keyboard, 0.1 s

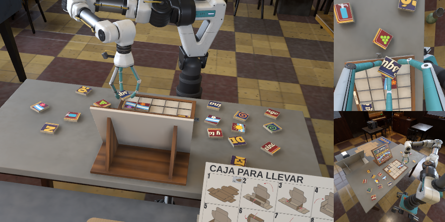R -131 874 1469, 0 100 1, 68 0 73, 55, tips 0 -31 198, 31 17 199, -31 17 199. Base. Camera 936, 3 54 84, 100 -6 0

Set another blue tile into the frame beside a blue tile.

> d17 f1 s20 e7 x15
